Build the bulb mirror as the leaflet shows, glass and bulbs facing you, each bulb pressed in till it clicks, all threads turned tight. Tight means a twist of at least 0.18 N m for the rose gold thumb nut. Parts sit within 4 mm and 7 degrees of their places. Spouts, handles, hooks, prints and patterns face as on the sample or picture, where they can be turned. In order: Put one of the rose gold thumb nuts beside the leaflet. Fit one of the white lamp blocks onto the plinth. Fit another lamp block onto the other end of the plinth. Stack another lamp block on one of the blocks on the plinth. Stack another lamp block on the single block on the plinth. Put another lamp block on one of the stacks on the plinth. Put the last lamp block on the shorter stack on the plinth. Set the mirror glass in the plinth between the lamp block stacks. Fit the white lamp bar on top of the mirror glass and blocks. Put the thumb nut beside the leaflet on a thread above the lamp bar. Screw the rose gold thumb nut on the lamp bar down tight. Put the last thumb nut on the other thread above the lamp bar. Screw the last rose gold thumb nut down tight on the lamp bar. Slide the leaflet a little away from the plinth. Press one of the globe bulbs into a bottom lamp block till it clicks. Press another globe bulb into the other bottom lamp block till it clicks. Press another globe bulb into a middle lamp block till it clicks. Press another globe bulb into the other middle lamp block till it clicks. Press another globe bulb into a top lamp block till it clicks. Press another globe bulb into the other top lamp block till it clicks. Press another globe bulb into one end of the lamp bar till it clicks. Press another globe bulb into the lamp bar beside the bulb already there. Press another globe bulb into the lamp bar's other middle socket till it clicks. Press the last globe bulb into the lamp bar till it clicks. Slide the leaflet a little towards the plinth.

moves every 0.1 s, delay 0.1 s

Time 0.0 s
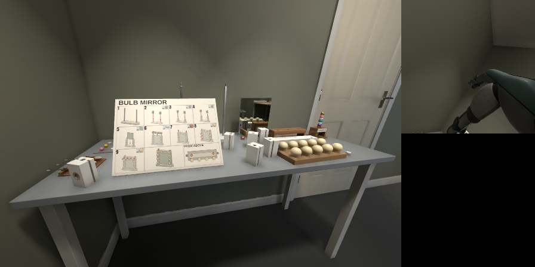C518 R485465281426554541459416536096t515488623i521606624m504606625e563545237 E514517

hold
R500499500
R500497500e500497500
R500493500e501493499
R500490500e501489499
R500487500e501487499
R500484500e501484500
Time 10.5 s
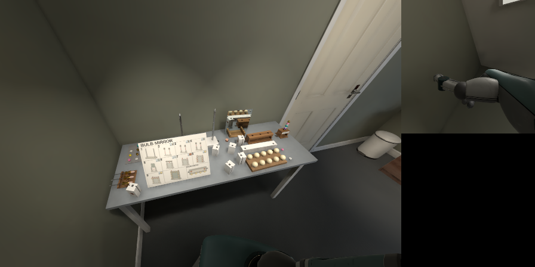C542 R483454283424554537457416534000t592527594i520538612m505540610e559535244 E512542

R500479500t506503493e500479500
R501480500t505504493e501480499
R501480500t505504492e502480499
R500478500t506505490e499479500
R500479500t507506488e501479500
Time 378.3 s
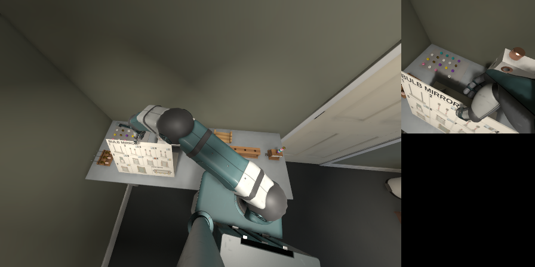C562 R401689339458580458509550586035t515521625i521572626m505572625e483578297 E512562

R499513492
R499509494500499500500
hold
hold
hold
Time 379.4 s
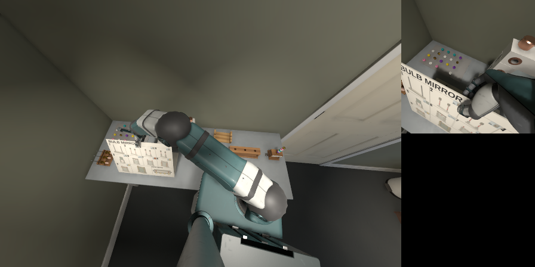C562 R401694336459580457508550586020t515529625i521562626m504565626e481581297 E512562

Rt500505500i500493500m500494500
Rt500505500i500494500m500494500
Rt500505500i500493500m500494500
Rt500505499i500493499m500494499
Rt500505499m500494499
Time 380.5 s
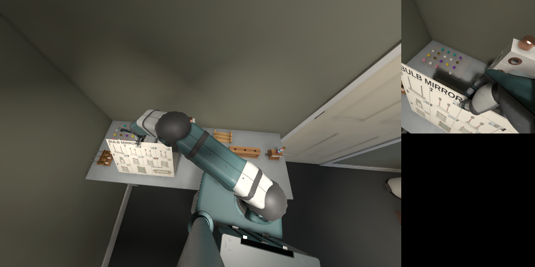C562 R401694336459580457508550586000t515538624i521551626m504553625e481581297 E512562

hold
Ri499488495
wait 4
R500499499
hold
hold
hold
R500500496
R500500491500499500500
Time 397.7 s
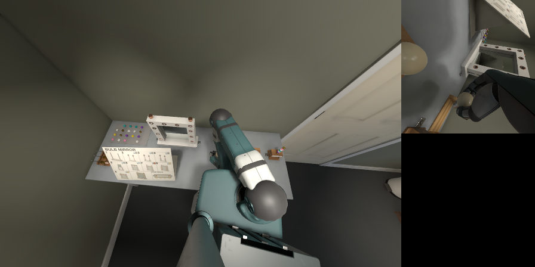C562 R528730330534556575407506537031t515524624i521570626m504570625e521626335 E512562

R471501511507485491500
R470502511508485492500
R470502511508486492500
R470503511509486491500
R469503512510486491500
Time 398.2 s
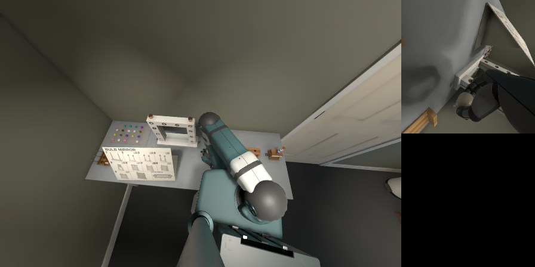C562 R512730337520540590403519513031t515524624i521570626m504570625e509625330 E512562

R468505511511487492500
R468507511512488493500
R469509510513488493500
R470511509513489493500
R471514508514490494500
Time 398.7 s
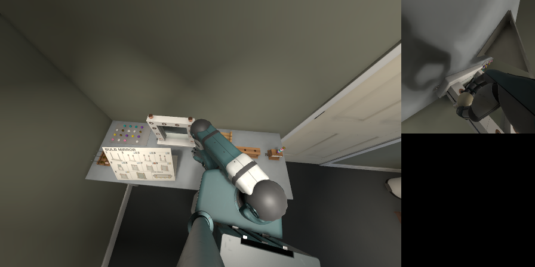C562 R495733344502516599406533497031t515524624i521570626m504570625e500629323 E512562

R472515508514491495500
R477513507513493496500
R481511505510495497500t500518496
R487508503507496498500
R492505502504498499500
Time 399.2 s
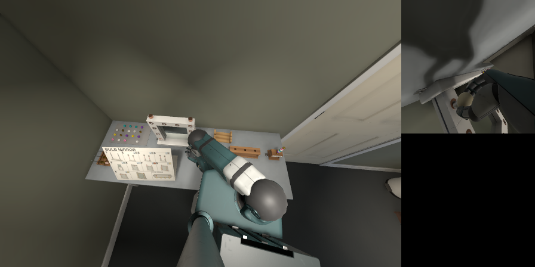C562 R482739348490493599409541493031t515524624i521570626m504570625e496641317 E512562

R496502500502499499500
hold
R500500500
hold
Rt502522494i500486496m501492497
Rt503530489i500480493m501489496
Rt503531489i499479493
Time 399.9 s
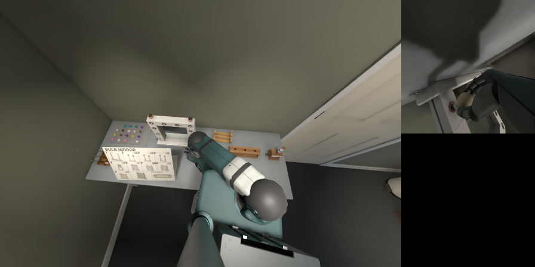C562 R481740348488491599410543493031t514524624i521569625m504570625e496643316 E512562

Rt503533488i499478493m500487496
hold
hold
hold
R500500502499501501500
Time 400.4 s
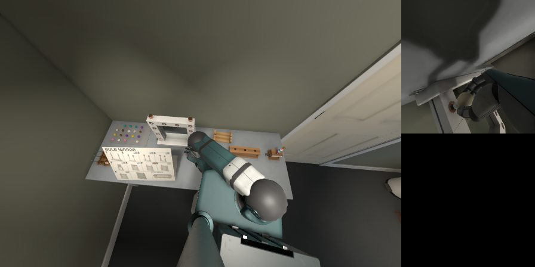C562 R481740348488491599410542493029t514524624i523568625m504570625e496643316 E512562

R501500504t505532489i497479493
R501500506499501500500
R501500506499501500500
R500500505
R500500503500501500500
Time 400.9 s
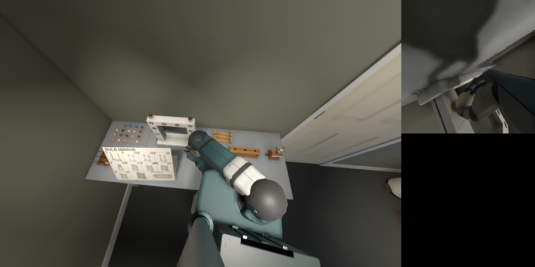C562 R481740350490492599409542494030t514524624i521569625m503569625e497642317 E512562

R501499502
hold
R500500500
hold
hold
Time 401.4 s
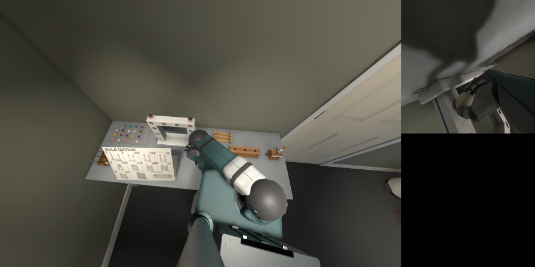C562 R481740351491492599409542495030t515524624i521569625m503569625e497642317 E512562

hold
hold
R501500499t505533488
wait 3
R500500502
R501500504500501500500
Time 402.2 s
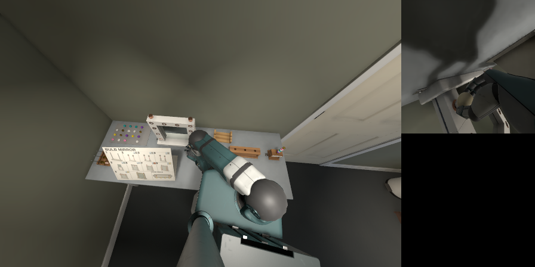C562 R481740351491492599409542495030t516524624i521569625m503569625e497642317 E512562

R501500507
R502500508500502500500
R502500508
R501500507
R502500507
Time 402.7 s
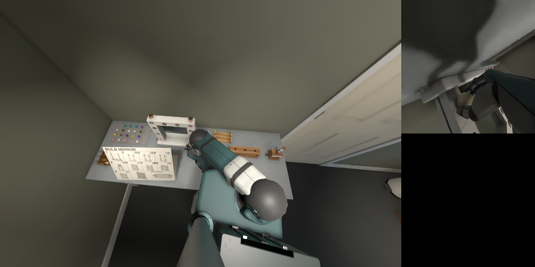C562 R482740354492492599409542496029t515525624i521569625m503569625e498642319 E512562

hold
hold
R501500504t503531489i499478493m501488497
R501500501
R501500499
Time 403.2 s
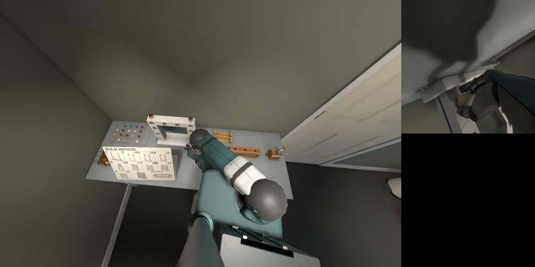C562 R482740354492492599409542496029t515525624i521569626m503570625e498642319 E512562

R501500497499500500500
hold
R501500498500500500500
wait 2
R501500499t502525492i499483495m501491497
Rt501509498i500494499m501497499
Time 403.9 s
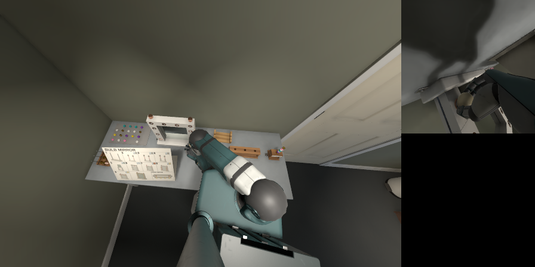C562 R481740353492493599409542496030t515524624i521569626m503569625e497642317 E512562

R501500500t500499500i500501500m500501500
R501500501t500497500i500503500m500503500
Rt500496500i500505500m499505500
R501500501t500492500i500509500m500509500
Rt500494500i500506500m501506500
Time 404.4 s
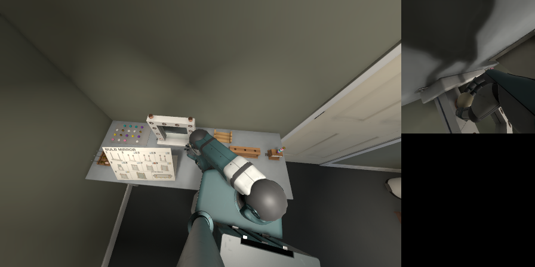C562 R481740353492492599409542496038t515520625i521573626m503573626e498642318 E512562

R501500501t500497500i500503500m501503500
R501500500m501499500
R501500500500500500500t500501500i500499500
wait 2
R500500498499500499500
R500500496497499498500
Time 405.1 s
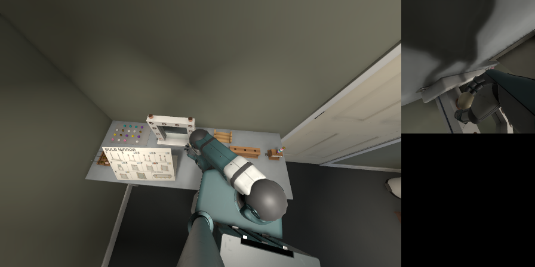C562 R482740353492493599409542496046t515516625i521577626m504577626e498642318 E512562

R501501492495499495500
R502500490493499493500
R504501487490498491500
R506500484488498489500
R508500483487498488500
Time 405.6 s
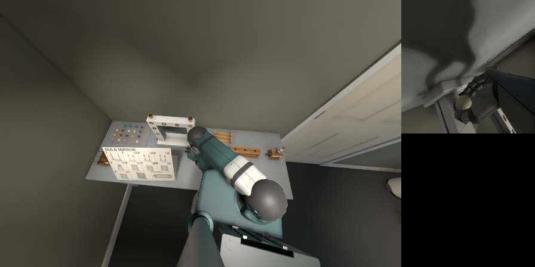C562 R483741349490504599414550489046t515516625i521577626m504577626e495635319 E512562

R508499483487498487500
R509499484487498487500
R509498485487498487500
R510498485486498487500
R510498485486499487500
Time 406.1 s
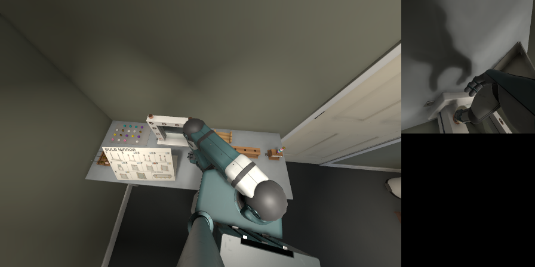C562 R487742339490530595429564472046t515516625i521577626m504577626e492620319 E512562

R510498486486499487500
R510498486487498487500
R510497486487498487500
R510497486486498487500
R509497487486499487500
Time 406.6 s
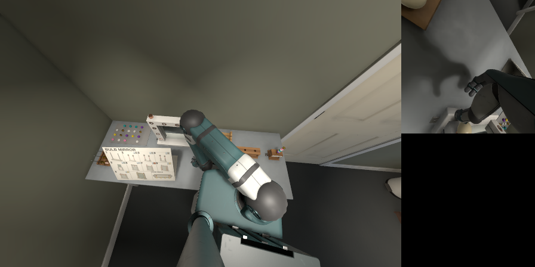C562 R493742330498556583449570451046t515516625i521577626m504577626e492603318 E512562

R510497487486499487500
R510497486486498487500
R510497486486498487500
R510497487486498487500
R510497487486498488500
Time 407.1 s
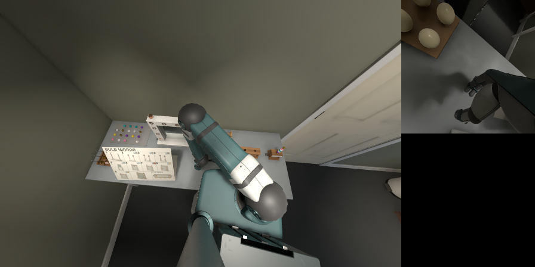C562 R499741322512574566467565432046t515516625i521577626m504577626e492594316 E512562

R510497487486498488500
R510496486486498487500
R509496486486498487500
R510497486486498487500
R510497487486498488500
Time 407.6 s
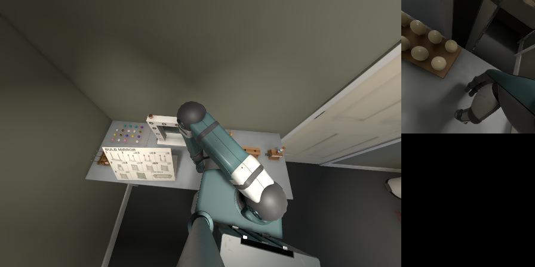C562 R505739314528584546484551416046t515516625i521577626m504577626e491593315 E512562

R510497487486498488500
R510497486486498487500
R510497486486498487500
R510497486486498488500
R511497486486498488500
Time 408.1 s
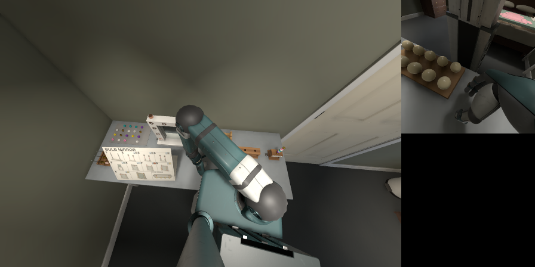C562 R511738306544585528497532405046t515516625i521577626m504577626e490597315 E512562

R511497486486498488500
R510497486486498487500
R510497485486498487500
R511498485486497488500
R511498486486497488500
